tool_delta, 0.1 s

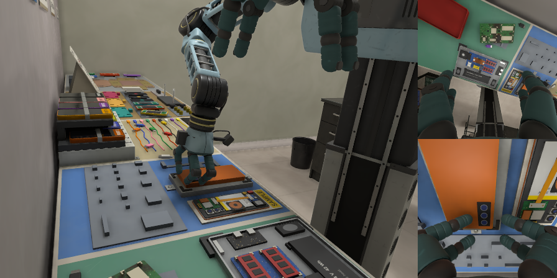R -23 328 640, -14 99 -7, 42 0 -91, 40, tips 19 -29 113, 19 28 112, -19 27 112, -19 -27 112. L 73 6 321, 0 100 0, -70 0 71, 112, tips 19 66 131, 19 -66 131, -19 -66 131, -19 66 131. Base. Camera 356, 2 32 95, 100 -7 0

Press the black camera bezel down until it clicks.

R494498470500500500499t500500499i500501500m500500500r500500500 L500500500500500500500 B500500500
